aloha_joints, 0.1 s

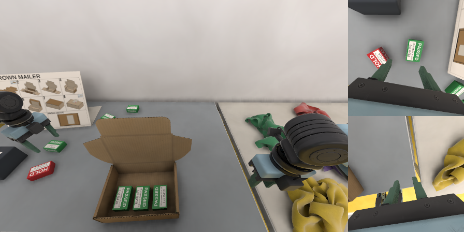R joints 109 66 -80 141 90 -94 75, 333 -254 131, 0 0 -100, 0 -100 0, 35. L joints 111 69 -89 75 90 -85 83, 514 550 84, -1 -1 -100, 97 -23 -1, 73. Torso joints 404. Base. Head 0 42. Camera 198 0 516, 74 0 -67, 0 -100 0
[1.936, 1.211, -1.561, 1.315, 1.563, -1.485, 1.444, 0.66, 1.895, 1.147, -1.398, 2.468, 1.567, -1.642, 1.313, 0.31, 0.404, 0.000, 0.000, 0.000, -0.002, 0.731]

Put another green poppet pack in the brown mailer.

[1.928, 1.125, -1.548, 1.116, 1.558, -1.479, 1.436, 0.66, 1.894, 1.149, -1.398, 2.470, 1.568, -1.641, 1.313, 0.31, 0.404, 0.000, 0.000, 0.000, -0.002, 0.731]
